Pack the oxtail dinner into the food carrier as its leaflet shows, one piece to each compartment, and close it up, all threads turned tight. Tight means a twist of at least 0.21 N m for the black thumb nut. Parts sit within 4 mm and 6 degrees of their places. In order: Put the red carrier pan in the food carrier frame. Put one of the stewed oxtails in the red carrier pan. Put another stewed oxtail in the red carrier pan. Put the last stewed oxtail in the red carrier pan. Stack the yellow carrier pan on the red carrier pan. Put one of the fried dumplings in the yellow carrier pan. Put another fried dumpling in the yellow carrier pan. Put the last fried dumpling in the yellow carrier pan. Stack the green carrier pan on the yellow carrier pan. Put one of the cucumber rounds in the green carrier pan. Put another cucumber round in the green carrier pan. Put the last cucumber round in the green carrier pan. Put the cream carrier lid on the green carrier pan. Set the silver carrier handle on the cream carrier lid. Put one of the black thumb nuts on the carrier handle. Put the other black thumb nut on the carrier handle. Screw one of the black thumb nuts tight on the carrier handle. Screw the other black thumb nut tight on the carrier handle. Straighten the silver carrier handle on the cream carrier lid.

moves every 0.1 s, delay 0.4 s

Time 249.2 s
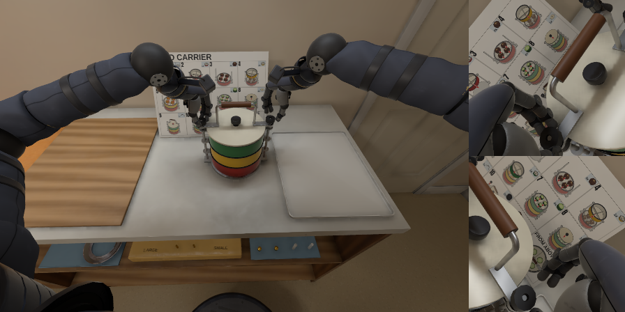C547 R532589371500600499455501589033t514522624i524570625m506570625r490540566l479539559e600541293 L480590364500600500461500408018t515470624i523437625m505437625r490457556l478458551e397560312 E512548

R518500487t501502500e518496488
R525499505t499500500
R526500512
R525501512m499494499
R512501519
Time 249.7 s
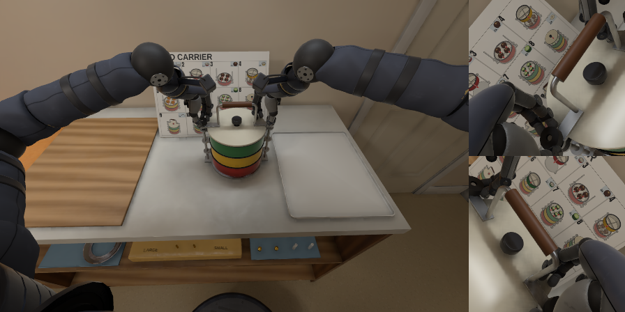C547 R525589362500600500455500589033t516523624i524570625m507571625r490540566l479539559e602540293 L480590364500600500461500408018t515470624i524437625m505437625r490457556l478458551e397560312 E512548

R494500525i498495499m500499500
R481500511
R479500491
R477500488i500501500e492493503 Lt501473489
R475500492
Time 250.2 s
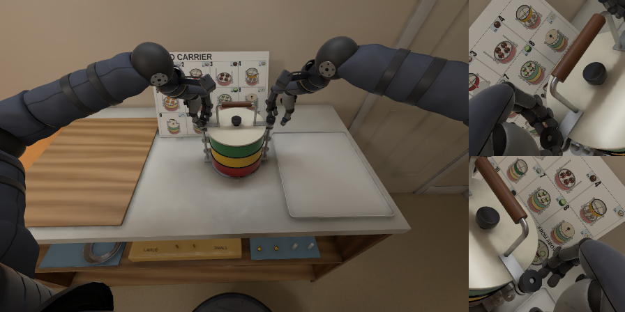C547 R535589368500600499455500589033t515523624i524572625m506570625r490540566l479539559e604541291 L479590364500600500461500408018t515470624i524437625m505437625r490457556l478458551e396560312 E512548

R484500484t507506500
R502499476t505508499
R518499487t501503500
R525500505t499500500
R526501512
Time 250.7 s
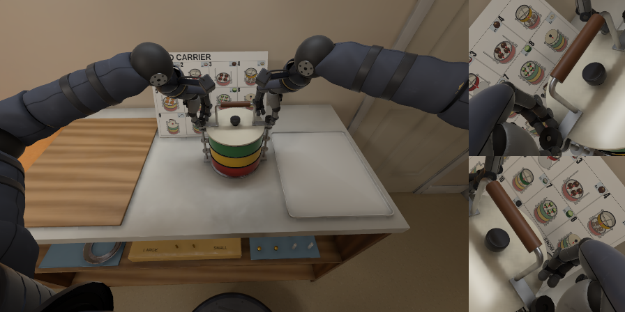C547 R525589368500600499455501589039t512517625i523571625m506570625r490540566l479539559e597539295 L479590364500600500461500408018t513470624i524437625m505436625r490457556l478458551e396560312 E512548

R526501512m499495499 Lt503472489
R512501519i500497500e495502504
R494501525i499494500e480500513
R481501511i500498500
R479501491
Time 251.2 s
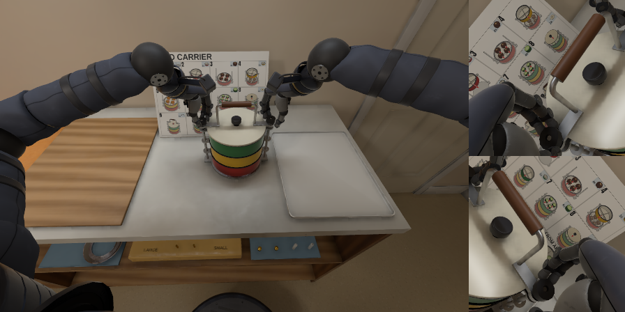C547 R532588364500600500454500589035t516523624i524574625m507573626r490540566l479539559e605540290 L480590364500600500461500408018t514470624i524437625m505436625r490457556l478458551e397560312 E512548

R477499488m500501500
R474499492t506502500
R484499485t507506500
R502500476t505508499
R519500487t500502500e518495488
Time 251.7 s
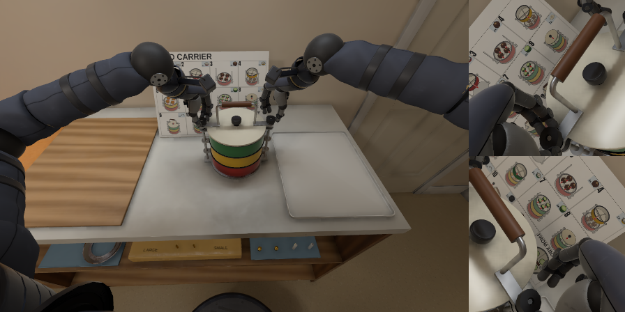C547 R530589370500600499455501589034t510521624i524570625m506570625r490540566l479539559e600540293 L480590364500600500461500408018t514470624i524437625m505436625r490457556l478458551e397560312 E512548

R525500505e512499492
R526500512m500498500e511505494
R526501512m499495499e510506495
R512501519m499496499
R494501525m500499500
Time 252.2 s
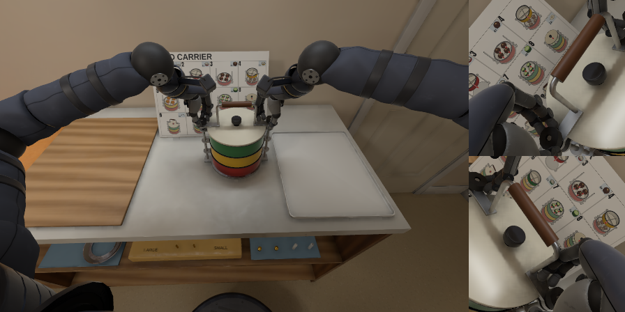C547 R527589362500600500455500589033t517524624i524570625m507573626r490540566l479539559e603538292 L480589364500600500461500408018t514469624i524437625m505436625r490457556l478458551e397560312 E512548

R481500510
R479500491
R477500488
R474500494
R484500493t507506500
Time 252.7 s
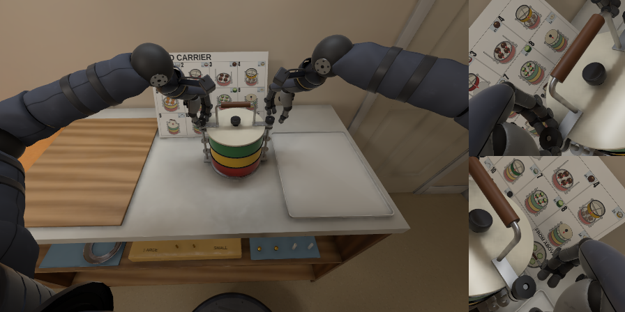C547 R534589371499600499455500589032t516523624i524571625m506570625r490540566l479539559e601541293 L479590364500600500461500408018t513470624i524437625m505436625r490457556l478458551e396560312 E512548

R501499490t506509499e508494494
R516500493t501503500
R520499500t499500500
R512501503
Rt499499500
